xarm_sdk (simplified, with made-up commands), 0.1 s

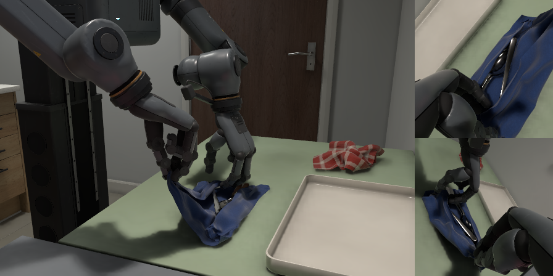R 363 -294 116, 0 0 -100, 75 66 0, 0, tips 16 41 124, 24 48 123, 6 51 126, -14 43 56. L 378 -105 44, -43 11 -90, -87 23 44, 32, tips 16 -23 124, 26 -71 125, 6 -71 124, -13 -41 67. Base. Camera 641 -837 333, -36 90 -26, 93 37 0
right.set_servo_cartesian([363.0, -293.8, 116.1, 180.0, 0.1, 131.1])
right.set_gripper_position(0)
right.move_thumb(16.4, 40.8, 124.4)
right.move_index(23.6, 48.0, 123.2)
right.move_middle(5.6, 51.0, 126.2)
right.move_ring(-13.5, 42.7, 56.2)
left.set_servo_cartesian([377.7, -104.9, 43.7, 153.8, -0.2, -104.9])
left.set_gripper_position(283)
left.move_thumb(16.4, -22.6, 123.7)
left.move_index(25.7, -70.9, 124.9)
left.move_middle(5.6, -71.3, 124.4)
left.move_ring(-13.1, -40.7, 66.7)
base.move(0.0, 0.0, 0.0)

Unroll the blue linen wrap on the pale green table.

right.set_servo_cartesian([362.9, -293.9, 116.2, 180.0, 0.1, 131.1])
right.move_thumb(23.4, 81.7, 101.8)
right.move_index(22.8, 32.5, 114.9)
right.move_middle(5.6, 28.9, 112.7)
right.move_ring(-13.4, 42.1, 56.7)
left.set_servo_cartesian([375.8, -104.9, 40.4, 162.3, -0.1, -104.9])
left.set_gripper_position(281)
left.move_thumb(16.5, -22.4, 123.7)
left.move_index(25.3, -70.9, 124.9)
left.move_ring(-13.2, -40.7, 66.2)
